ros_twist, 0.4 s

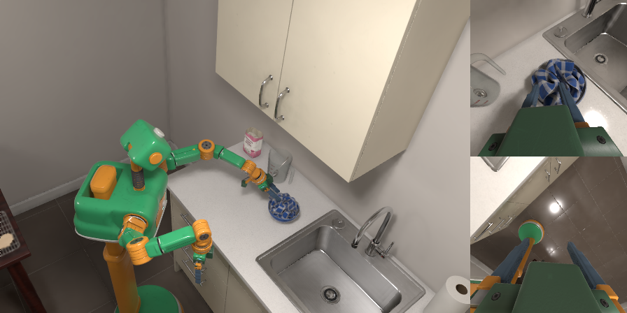R 347 -252 263, 0 0 -100, 0 -100 0, 80. L 600 274 120, 64 11 -76, 18 -98 1, 40. Camera 493 -1044 1597, -6 72 -69, 99 14 7

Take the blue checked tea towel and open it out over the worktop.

right_twist: {linear: {x: 0.000, y: 0.000, z: 0.000}, angular: {x: 0.00, y: 0.00, z: 0.00}}
right_gripper: {position: 0.080}
left_twist: {linear: {x: 0.001, y: 0.000, z: -0.001}, angular: {x: 0.00, y: 0.00, z: 0.00}}
left_gripper: {position: 0.030}
